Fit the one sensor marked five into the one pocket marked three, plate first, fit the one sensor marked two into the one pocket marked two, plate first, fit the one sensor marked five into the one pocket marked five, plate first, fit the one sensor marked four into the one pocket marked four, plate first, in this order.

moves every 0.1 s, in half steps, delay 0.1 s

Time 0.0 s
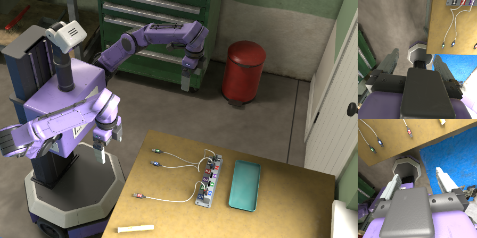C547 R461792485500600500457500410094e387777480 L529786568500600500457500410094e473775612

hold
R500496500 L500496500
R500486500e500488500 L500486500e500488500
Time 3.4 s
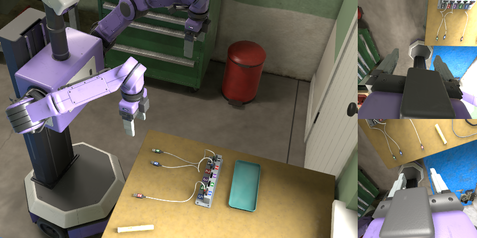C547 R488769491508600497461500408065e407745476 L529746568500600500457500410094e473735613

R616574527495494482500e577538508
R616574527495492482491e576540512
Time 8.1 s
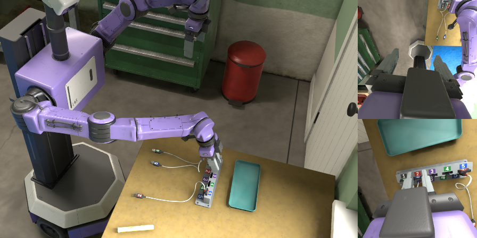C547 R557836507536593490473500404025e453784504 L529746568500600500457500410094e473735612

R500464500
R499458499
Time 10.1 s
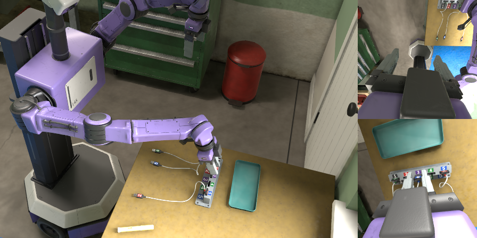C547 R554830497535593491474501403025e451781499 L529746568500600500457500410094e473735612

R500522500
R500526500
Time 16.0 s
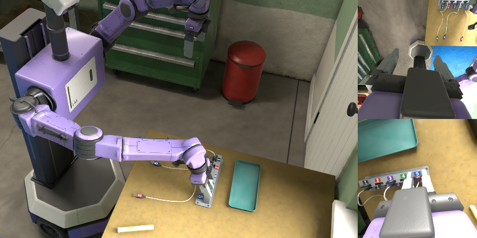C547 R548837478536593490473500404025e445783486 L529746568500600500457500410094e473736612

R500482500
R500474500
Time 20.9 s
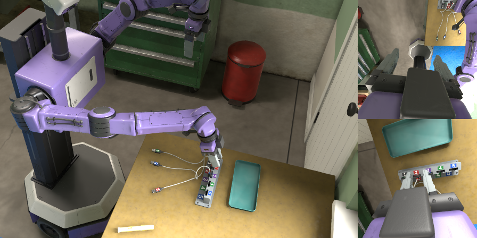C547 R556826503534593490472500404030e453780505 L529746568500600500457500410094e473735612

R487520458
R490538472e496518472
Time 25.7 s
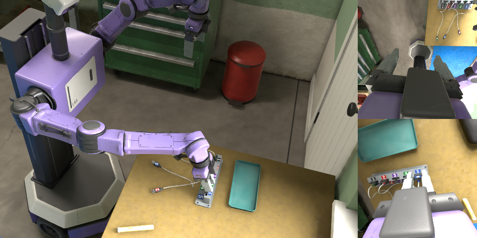C547 R548829478532594491473500404025e447781490 L529746568500600500457500410094e473735612

hold
R500502500499502501500
R501504501494502503500
R501510501
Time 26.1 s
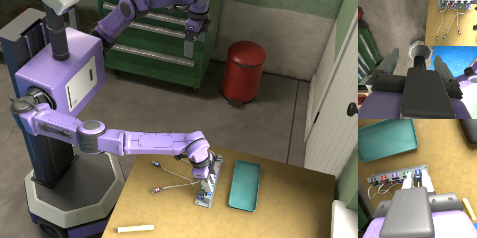C547 R548829478532594490473499404025e448781491 L529746568500600500457500410094e473735612

R501514501
R500520500
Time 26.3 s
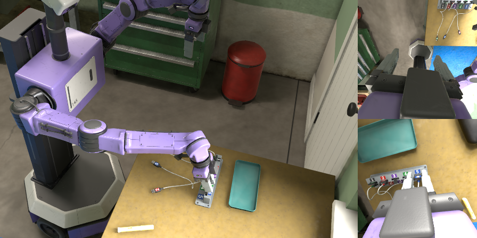C547 R549830478531594488472497404025e448782492 L529746568500600500457500410094e473735612

R500524500
R500526500
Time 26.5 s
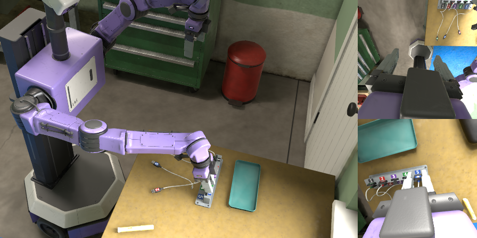C547 R549831478531594488472497404025e448782491 L529746568500600500457500410094e473735612

R500526500
R500522500
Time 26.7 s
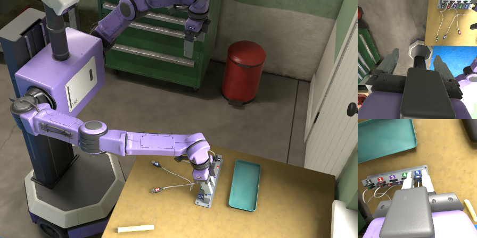C547 R549834478531594488472497404025e448783491 L529746568500600500457500410094e473735612

R500518500
R500512500
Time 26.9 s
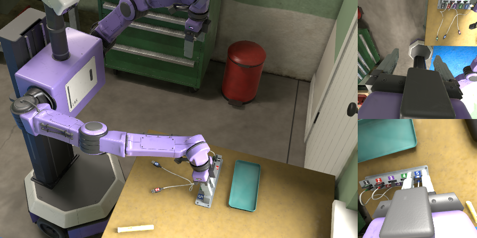C547 R549836478531594488472497404025e448784491 L529746568500600500457500410094e473735612

R499508501
hold
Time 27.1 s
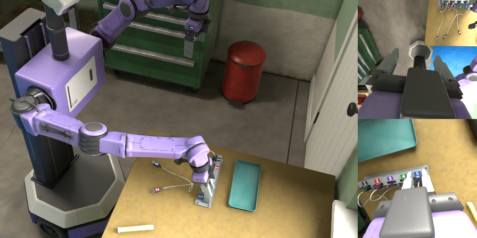C547 R549837478531594488472497404025e448784491 L529746568500600500457500410094e473735612

hold
hold
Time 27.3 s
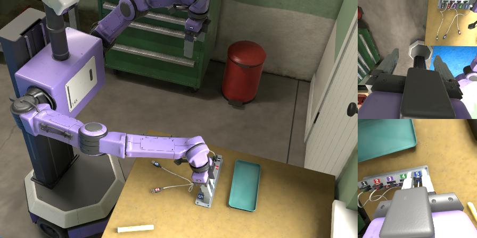C547 R549837478531594488472497404025e448784490 L529746568500600500457500410094e473735612

R500504500501500501510
R500504500501500501505
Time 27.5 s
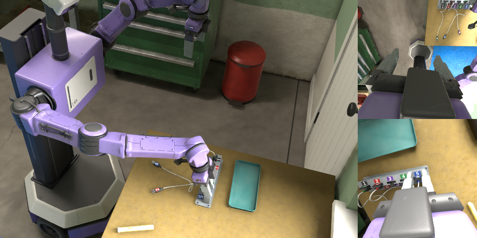C547 R549837478531594488472497404027e448784490 L529746568500600500457500410094e473735612

hold
hold
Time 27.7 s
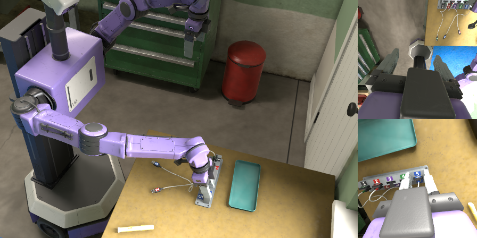C547 R549837478531594489472498404030e448784491 L529746568500600500457500410094e473735612

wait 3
R500494500
R500488500
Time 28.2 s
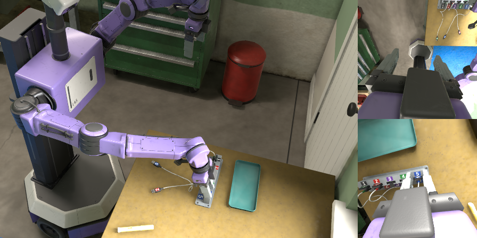C547 R549837478531594489472498404030e448784491 L529746568500600500457500410094e473735612

R500476500
R500466503
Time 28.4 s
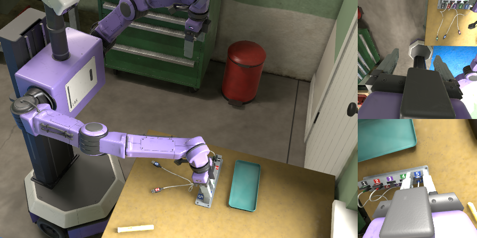C547 R549836478531594489472498404030e448784491 L529746568500600500457500410094e473735612

R500452508
R504444520499500499500
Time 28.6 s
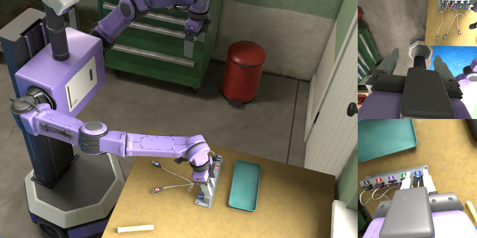C547 R549833478531594489472498404030e448782492 L529746568500600500457500410094e473735612

R512450546500500497500
R520466573500500494500
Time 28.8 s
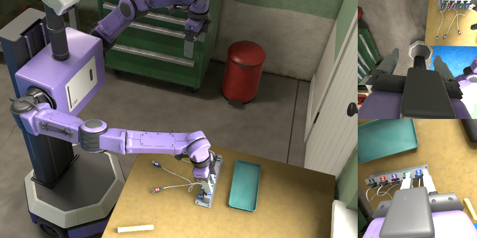C547 R549828480531594488472497404030e448780493 L529746568500600500457500410094e473735612

R529482602500500494500e513496539
R534492617500498492500
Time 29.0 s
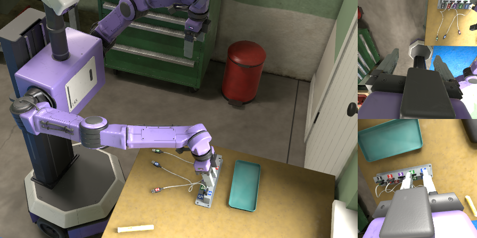C547 R551826486533594489472498404030e449779496 L529746568500600500457500410094e473735612

R534496626501498493500
R534500623501498493500
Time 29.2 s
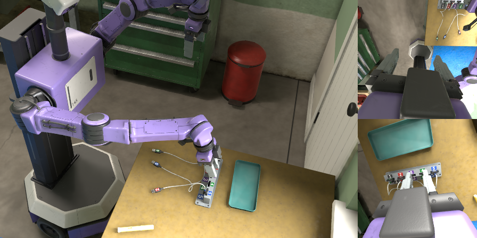C547 R554825497535593489473498404030e451779501 L529746568500600500457500410094e473735612

R528512606501500493500
R522528585
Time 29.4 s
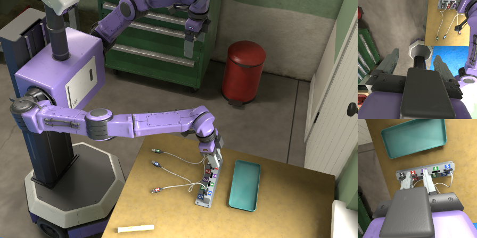C547 R557825507537592489473499404030e454779507 L529746568500600500457500410094e473735612

R514540553501500496500
R507542528500498497500
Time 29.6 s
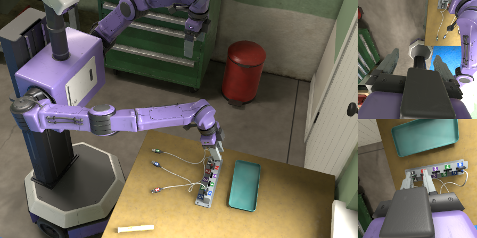C547 R559828514538592489473500404030e455781510 L529746568500600500457500410094e473735612

R503530508
R501516501
